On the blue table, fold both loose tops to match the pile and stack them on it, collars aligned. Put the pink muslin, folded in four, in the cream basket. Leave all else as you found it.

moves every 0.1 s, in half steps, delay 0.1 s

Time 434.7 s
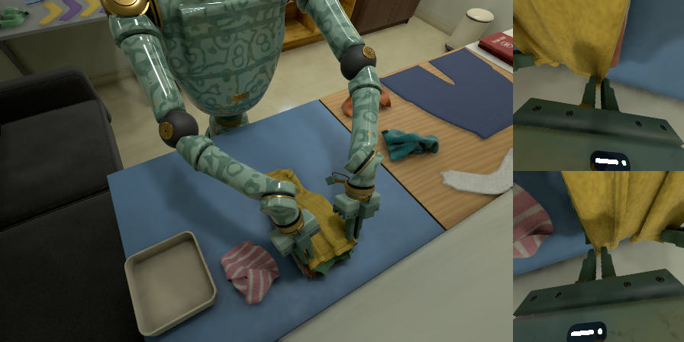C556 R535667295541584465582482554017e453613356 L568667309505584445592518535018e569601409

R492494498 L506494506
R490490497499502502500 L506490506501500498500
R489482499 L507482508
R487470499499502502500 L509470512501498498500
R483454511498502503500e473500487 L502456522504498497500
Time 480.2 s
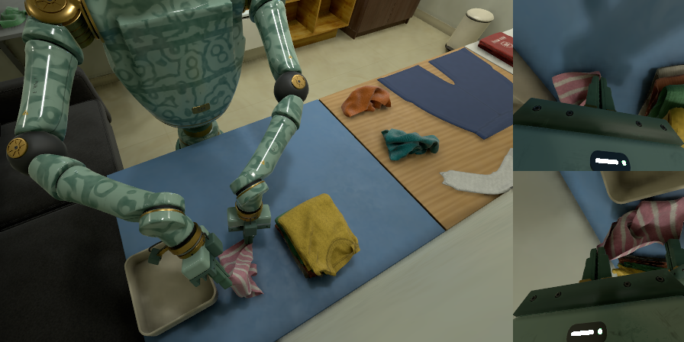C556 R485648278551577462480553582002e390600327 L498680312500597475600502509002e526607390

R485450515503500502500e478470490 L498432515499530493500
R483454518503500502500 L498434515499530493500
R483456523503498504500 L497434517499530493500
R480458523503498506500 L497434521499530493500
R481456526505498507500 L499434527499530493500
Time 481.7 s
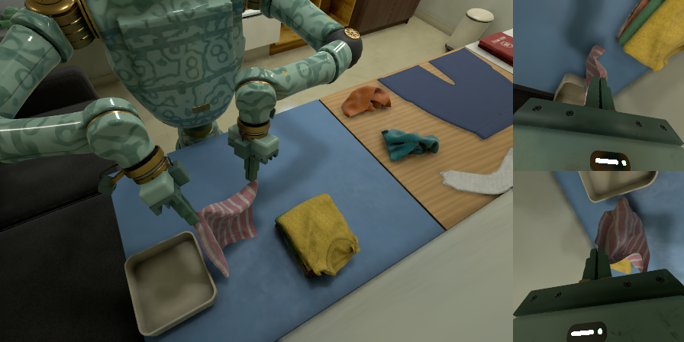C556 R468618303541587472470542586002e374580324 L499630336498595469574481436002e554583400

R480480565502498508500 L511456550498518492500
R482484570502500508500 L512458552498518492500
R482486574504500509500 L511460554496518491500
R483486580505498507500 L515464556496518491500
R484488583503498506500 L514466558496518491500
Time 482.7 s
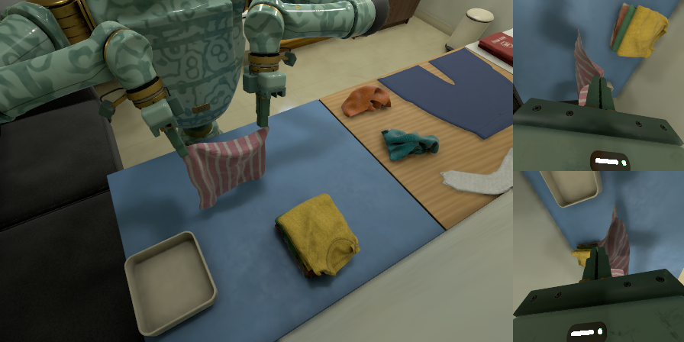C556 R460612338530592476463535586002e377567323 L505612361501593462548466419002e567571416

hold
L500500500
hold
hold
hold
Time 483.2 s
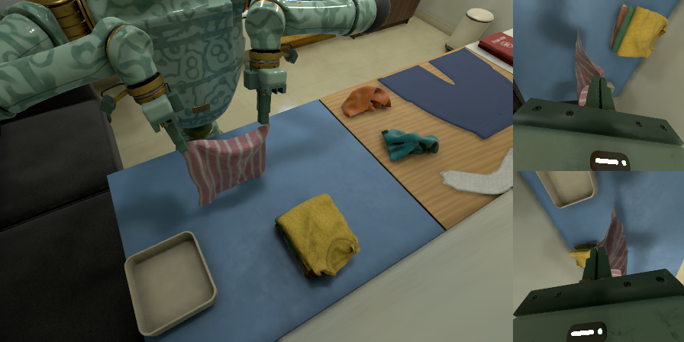C556 R459611339529593476463534587002e378567322 L505612362501593462548466419002e567571416

hold
hold
hold
hold
hold
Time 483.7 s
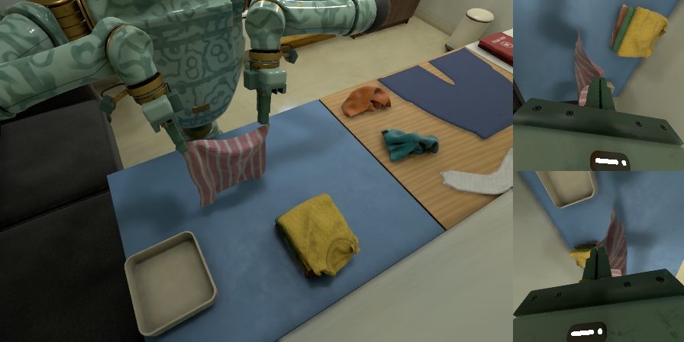C556 R460611339529593477463534587002e378567322 L505612362501593462548466419002e567571416

hold
hold
hold
hold
hold
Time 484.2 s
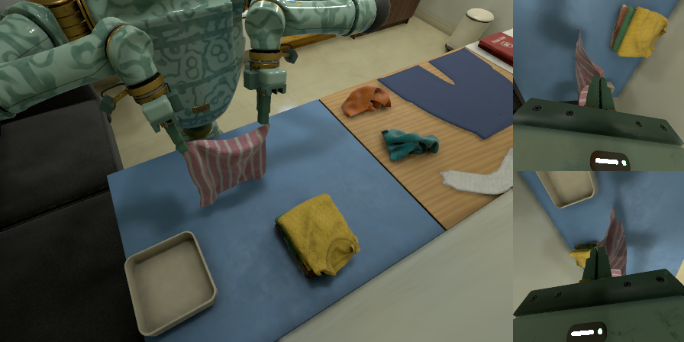C556 R460611339529593477463534587002e378567322 L505612362501593462548466419002e567571416

hold
hold
hold
hold
hold
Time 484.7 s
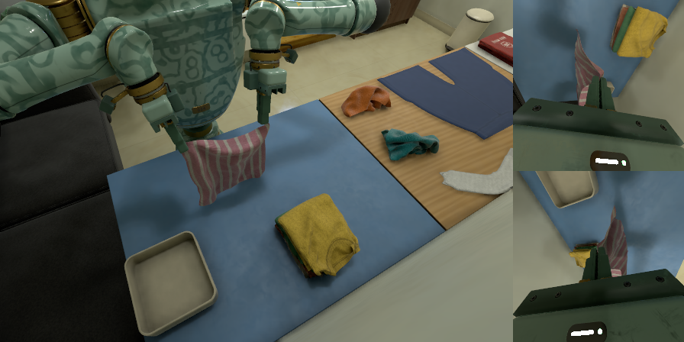C556 R460611339529593477463534587002e378567322 L505612362501593462548466419002e567571416

hold
hold
hold
hold
hold
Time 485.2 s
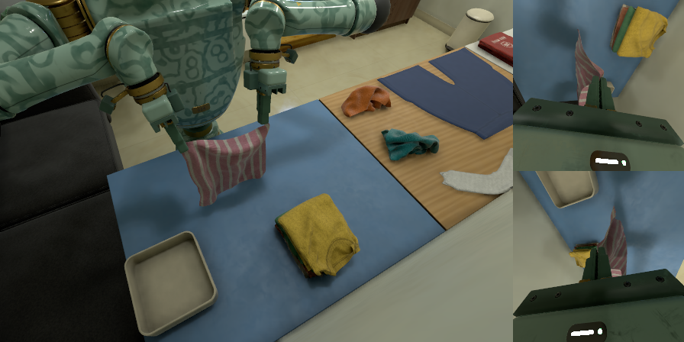C556 R460611339529593477463534587002e378567322 L505612362501593462548466419002e567571416

hold
hold
R500500496 L503500499502502501500
R500502491504498500500 L507500495503502502500
R501506487508498502500 L516504493505502503500
R500510484510498503500 L519506490509502505500
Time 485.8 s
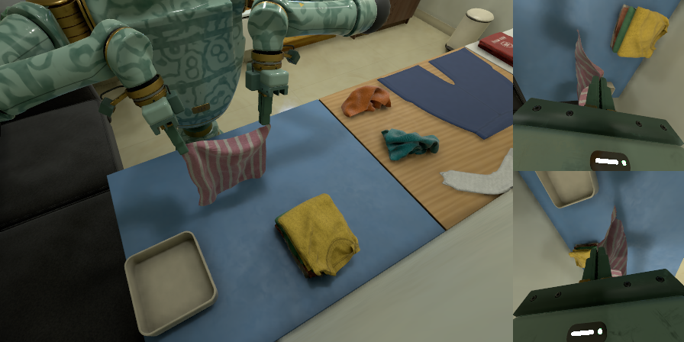C556 R460612338529594480462531587002e377568323 L507613361499594465547469418002e568572417

R498512483510498506500 L520510493510502506500
R496516486512498507500 L519514499512502507500
R497518494515496506500 L516516504515502506500
R496520503515496506500 L510516510515502506500
R492524514516496509500 L503522520517504507500
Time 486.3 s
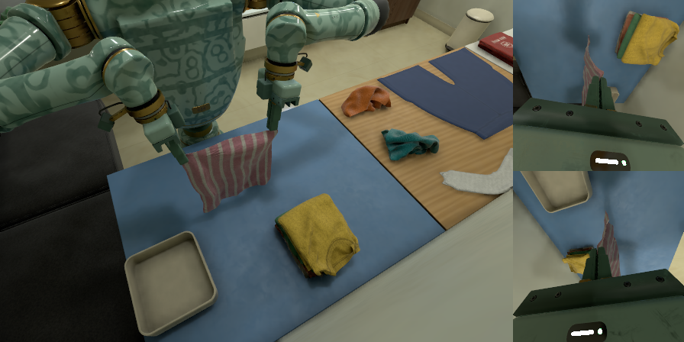C556 R459617335524597492458518589002e376571323 L511617361493597476547482414002e569575420

R488528525519496511500 L494526531520504509500
R482528536519496511500 L488528539519504511500
R479528541520496509500 L483530543519504511500
R479530541517498507500 L483530543517504507500
R482532540512498507500 L482530540513502505500
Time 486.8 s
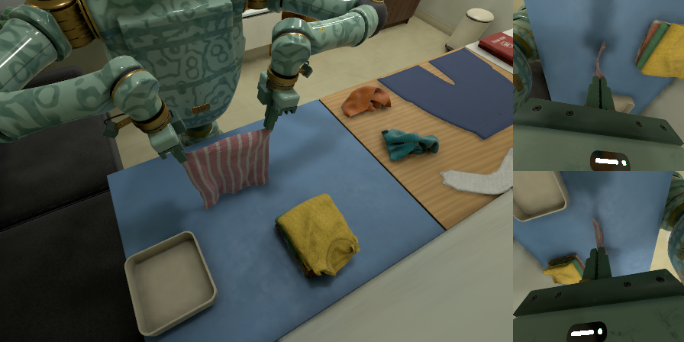C556 R455625344516598509455499589002e375575323 L508624371484599493544501410002e570578422

R483532539510498506500 L483530539510502506500
R483532539510498506500 L483532539510502506500
R481532538510498506500 L484532537511502504500
R482532536510498506500 L482532536511502504500
R482532536509498505500 L482532536509502505500
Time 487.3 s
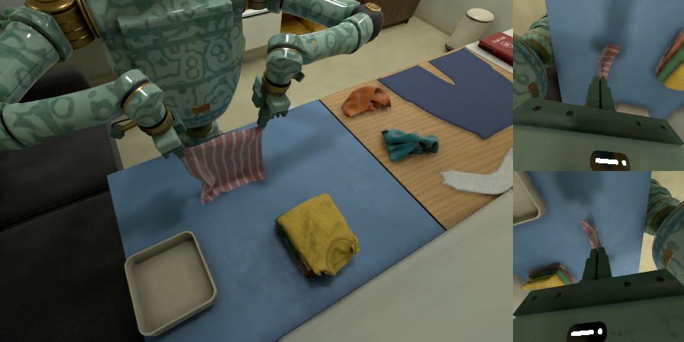C556 R450633354510598519453488588002e375580323 L504633380480598503543512410002e570583424

R482534536507498504500 L481534538507502504500
R483534534507498504500 L482534536507502504500
R482536533507500504500 L483534534507500504500
R483536531505500503500 L484534532505500503500
R483534531505498503500 L484534532505500503500
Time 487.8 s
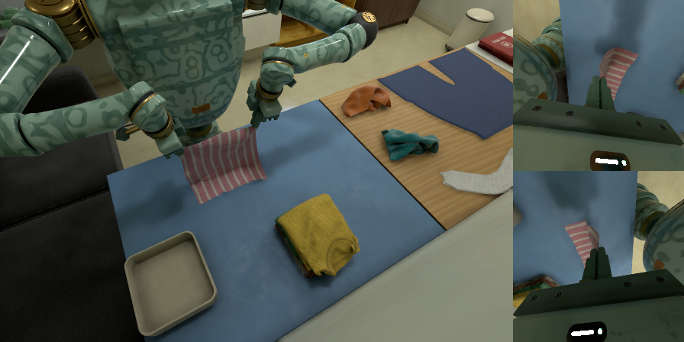C556 R446643363507597525453481586002e374587325 L499643389476597509541519411002e570590427

R486532529 L485532531
R487532527 L487530527
R488528521 L490526522
R490524517 L490522517
R493516512 L493516512
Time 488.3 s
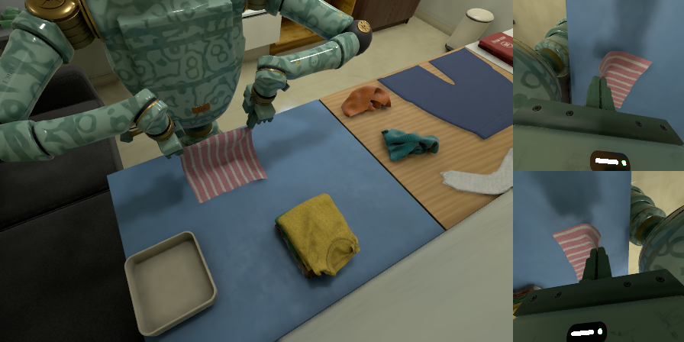C556 R442651369506596526453480586002e373593327 L496650396476596511541520411002e569595430

R496508507 L496510507
R498504503
hold
hold
R500498500
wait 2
R501500498 L501502498502502501500
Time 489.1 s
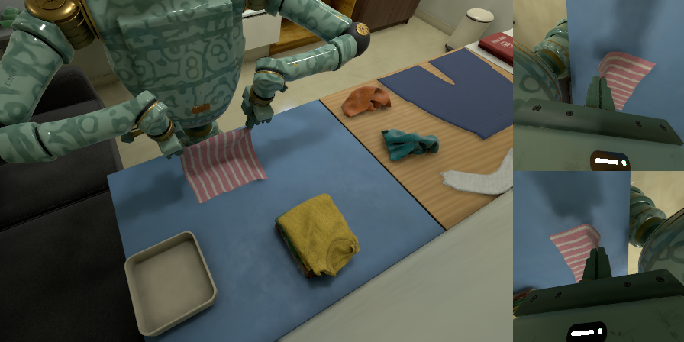C556 R442652370506596526453480586002e372594327 L495652397476596511541520411002e569596430

R503502495502500501500 L504502493
R507504488506500501500 L508506486503500502500
R510508483508500502500 L511508481505500503500
R512512479507498504500 L514512476507502504500
R514514476507498504500 L514516471509502505500
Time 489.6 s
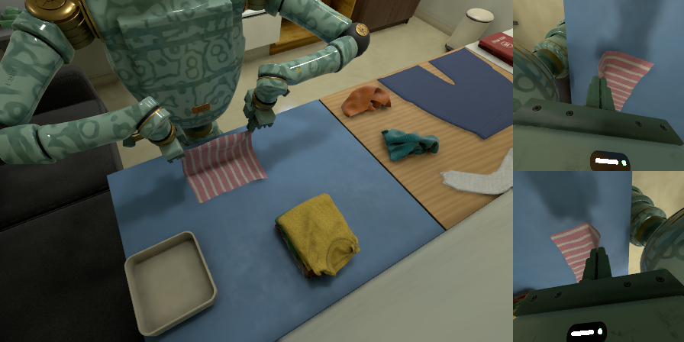C556 R444653367504595530453475585002e373594327 L497653393474595514540524411002e568597429

R514516476507498504500 L515518469510502503500
R514518476509498505500 L515518469510502503500
R514520476509498505500 L514520471509502505500
R514522476509498505500 L514524471509502505500
R515526474511498504500 L514528471509502505500
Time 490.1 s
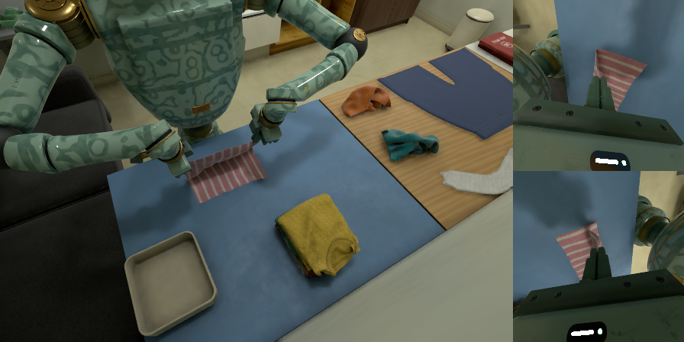C556 R447659360500593538452467581002e378596327 L501659385470592523537534413002e566599424

R514528476511500504500 L514528471509502505500
R513530477509500505500 L513528473509502505500
R510530478509498505500 L512530475509502505500
R511530481509498505500 L512532479510502503500
R510530483509498505500 L511532481510502503500
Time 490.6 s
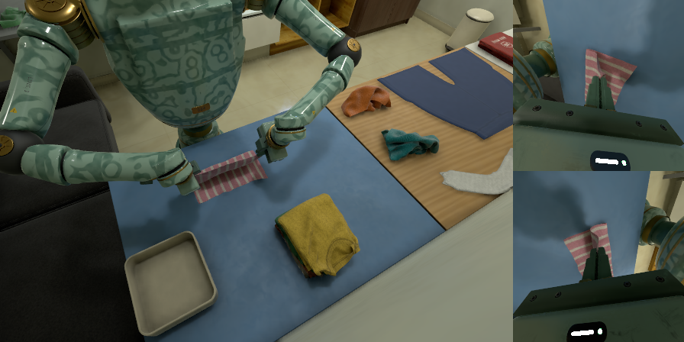C556 R451667354495588547453457577002e384601327 L505667378466588532533543416002e561603418

R509532484509498505500 L508530482509502505500
R508532486509498505500 L508532482509502505500
R508530486509498505500 L507530483509502505500
R507530488509498505500 L507530488509502505500
R505530491508498502500 L506528490508500502500
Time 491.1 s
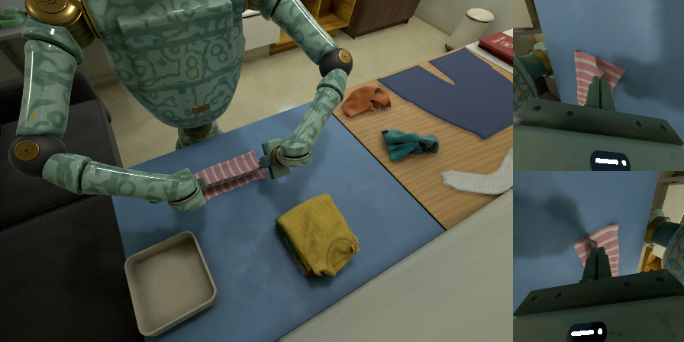C556 R453675350490583554454448572002e392605329 L507675373463583541529553420002e554607413

R504528493505498503500 L505528491506500501500
R503524495505500503500 L504524493503502502500
R502520497503500502500 L501520494503502502500
R501514498502500501500 L500514496503500502500
R501508498502500501500 L501508498
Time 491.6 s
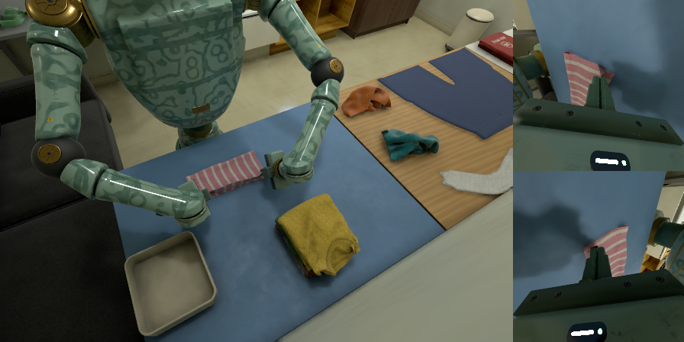C556 R454682348487580559454443568002e397609331 L508682371461580546527558423002e549611409

hold
hold
L500500500
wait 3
R501500498 L500500500
R500502496 L501500498
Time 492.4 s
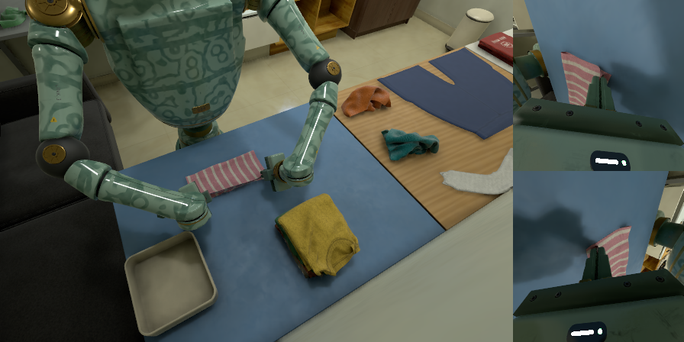C556 R454683348487580559455442568002e397609332 L509683371461580546527558423002e549611409

R502502492502498501500 L503502495502500501500
R504504489503498502500 L503504490504502500500
R506504490503498502500 L503504490504502500500
R505502491503498502506 L504502493503500502506
R503500495
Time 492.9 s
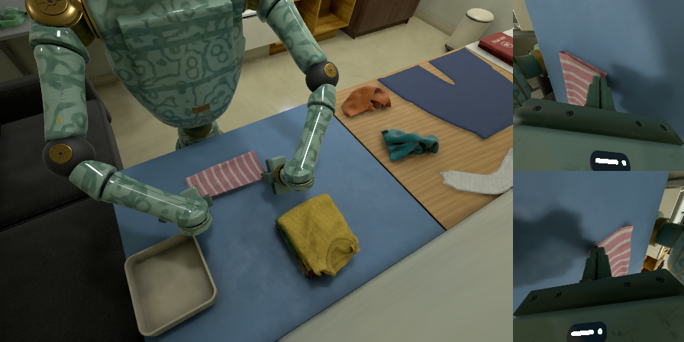C556 R455684345485578561455440566002e401610332 L509684369461578549526560425004e546611406

R502498497499500502506 L501498498500500500505
R499496497 L499496497
R499496497500500500504 L500496496500500500504
R501494498 L502494497
R503492495498500499500 L503492495
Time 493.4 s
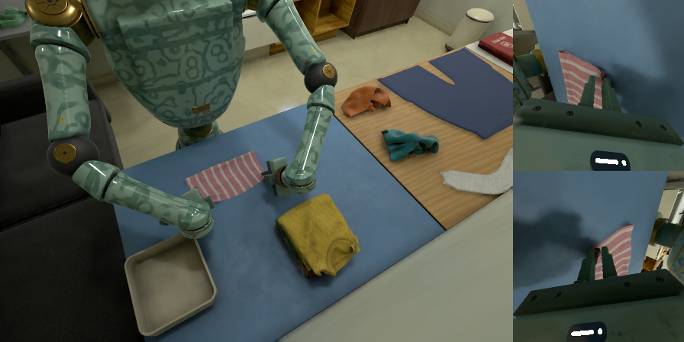C556 R456683344484578561455439565013e402609332 L510683368460578549526561425014e545611405

R506488490497500498500 L506488490497500498500
R507482483497502498503 L508482486495500497500
R507476483493502496500 L510476485493498496500
R506474485488502493500 L510474485490498494504
R505470487480504491500 L510470487483496490500
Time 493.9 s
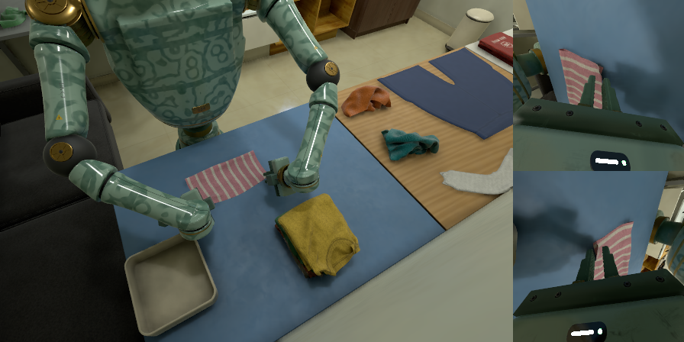C556 R457679341487581557454444569016e400606330 L512679365462580545528557423015e548608405

R506464490475506488504 L508464490475494488500
R505462491476504486500 L507462492475494488500
R503464495479504488500 L505466496478496490500
R503472495486504492500 L504474497485498494500
R502482497491502495500 L501482498491498495503
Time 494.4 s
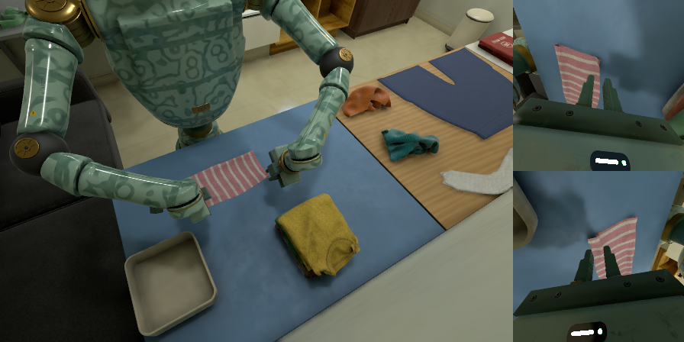C556 R459670338498592540452464580020e390600327 L514670362469591526536537414018e557602413

R500492500 L501490498
L500496500498500499500
hold
hold
hold
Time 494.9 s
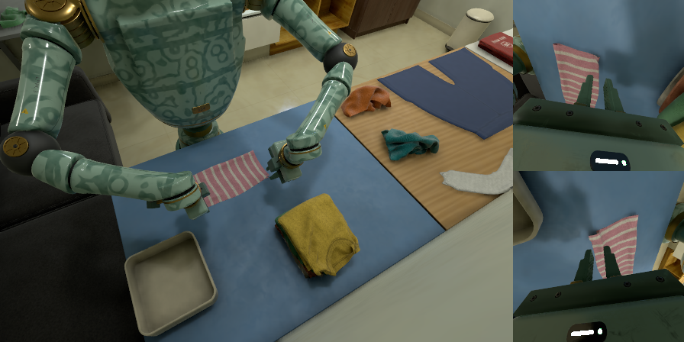C556 R459668338499593538452466581020e389600327 L514669362470593523537534413021e558602413

hold
B496499495
B484496483
B471493469
B466491463
B472493470
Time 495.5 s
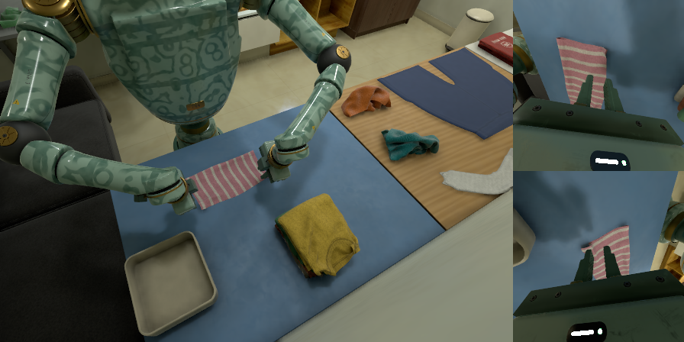C556 R444668345502593538459466584020e375600339 L501668364472593526530534411021e549602412

hold
hold
hold
hold
hold
